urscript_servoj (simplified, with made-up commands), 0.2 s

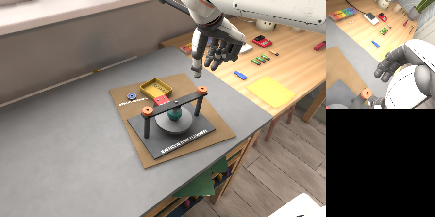R joints -22 4 94 -70 104 65, 573 47 219, 0 1 -100, 31 -95 -1, 45, tips 21 33 176, 34 99 178, 9 100 177, -14 57 94, -30 56 85. Torso joints 335. Base. Camera 125 488 641, 59 -40 -70, -50 -86 7
servoj([-0.3794, 0.0622, 1.6353, -1.2187, 1.8140, 1.1412])
rq_move(171)
set_thumb([0.021, 0.033, 0.176])
set_index([0.034, 0.099, 0.178])
set_middle([0.009, 0.100, 0.177])
set_ring([-0.014, 0.057, 0.094])
set_little([-0.030, 0.056, 0.085])
set_torso([0.335])
set_base([0.000, 0.000, 0.0000])

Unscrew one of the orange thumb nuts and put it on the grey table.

servoj([-0.3801, 0.0620, 1.6211, -1.2257, 1.8301, 1.1258])
rq_move(170)
set_thumb([0.022, 0.033, 0.176])
set_ring([-0.014, 0.057, 0.093])
set_little([-0.030, 0.055, 0.084])
set_torso([0.310])
